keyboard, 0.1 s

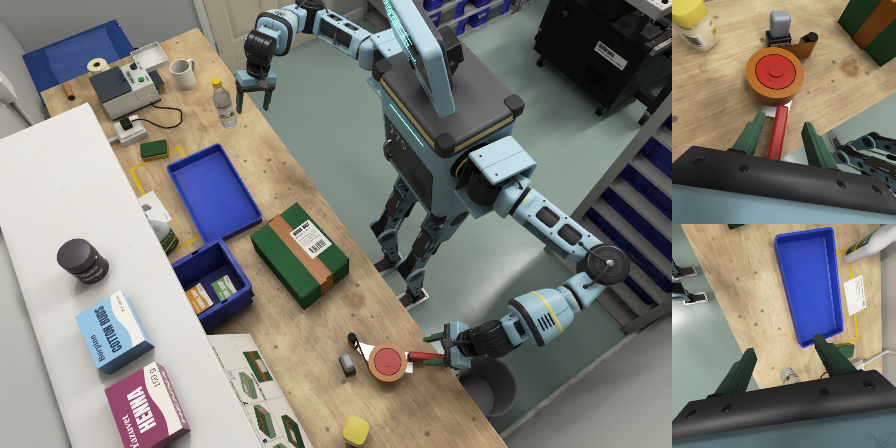R -286 1119 1042, -26 94 -24, -83 -34 -44, 80. L 223 1303 326, -63 77 6, 10 0 100, 52. Base. Camera 1398, -2 87 49, 100 2 0

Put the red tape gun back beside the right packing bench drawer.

L> a3 f4 w1 l8
